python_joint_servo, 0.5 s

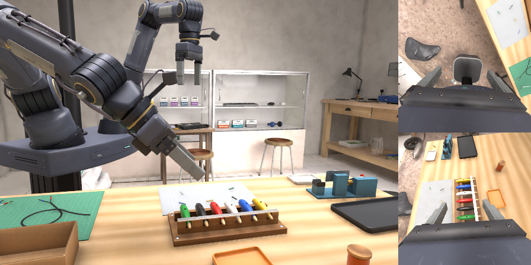R joints 42 43 36 83 -7 29 -59, 637 -291 132, 56 42 -71, 60 -80 0, 86. L joints -30 23 -2 86 -17 81 32, 437 84 292, 0 0 -100, 0 -100 0, 110. Torso joints 497. Camera 858 -730 284, -42 89 -18, 90 43 1
right.servo_j([0.730, 0.751, 0.627, 1.449, -0.125, 0.510, -1.021])
right.gripper.move(0.086)
left.servo_j([-0.524, 0.396, -0.043, 1.504, -0.296, 1.417, 0.553])
left.gripper.move(0.110)
torso.move(0.497)

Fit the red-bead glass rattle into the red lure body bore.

right.servo_j([0.736, 0.737, 0.633, 1.450, -0.119, 0.527, -1.022])
right.gripper.move(0.110)
